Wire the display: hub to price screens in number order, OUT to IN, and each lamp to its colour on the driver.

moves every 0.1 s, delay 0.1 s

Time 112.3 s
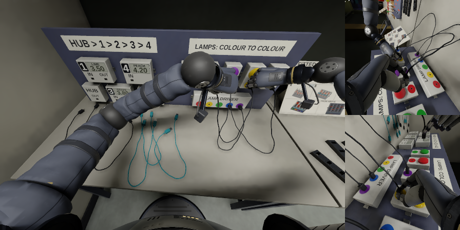C548 R592578365504568573400500505002t519535623i516559626m507546563r490543556l478542551e635555258 L541566339506567574400500507004t517468624i517442626m507455563r490457556l478458551e450575314 E500548

R504502504
R502501500
R500500496
R500500496
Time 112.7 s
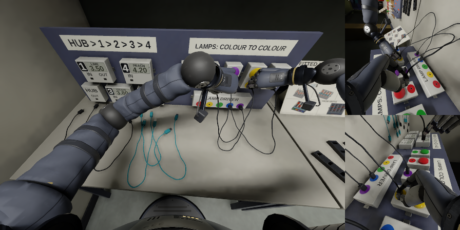C548 R591578363505567574400500506003t517534624i516559626m507546563r490543556l478542551e636554254 L541566339506567574400500507004t517468624i517442626m507455563r490457556l478458551e449575312 E500548

hold
hold
R500499499 B500500500
hold
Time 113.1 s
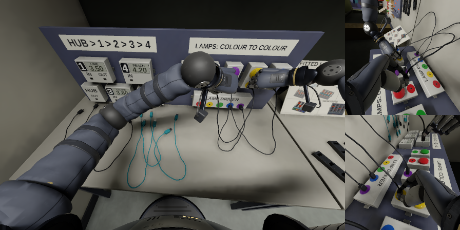C548 R591578362505567574400500507003t516534624i516559626m507546563r490543556l478542551e636554252 L541566339506567574400500507004t517468624i517442626m507455563r490457556l478458551e449575312 E500548

hold
Rt505535483i508463479 L500500499
Rt504530486i506468483
Rt501513496i502486495
Rt500499500i500501500 Lt500484495
Rt500498500i500502500
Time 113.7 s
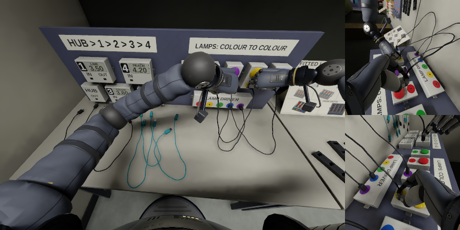C548 R591578362505567574400500507003t516534624i516559626m507546563r490543556l478542551e636554252 L541567338506567574400500507004t517468624i517442626m507455563r490457556l478458551e449575312 E500548

Rt500497500i500503500
Rt500497500i499503500
Rt499495500i499505499m500498503r500498503l500498502
Rt499497500i499504499m500499503r500499503l500499503
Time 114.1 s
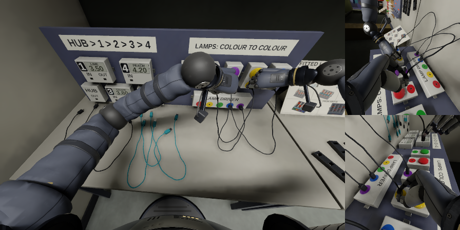C548 R591578362505567574400500507009t516530624i515563626m507546563r490543556l478542551e636554252 L541566338506567574400500507004t516468624i517442626m507455563r490457556l478458551e449575312 E500548

Ri500502499m500500506r500498507l501498506
Rm500500504
Rt500497500i500503500m500498505r500500504l500500503 L500500500
R500495495t500496500m499498504r500500502l500500502 L503506504
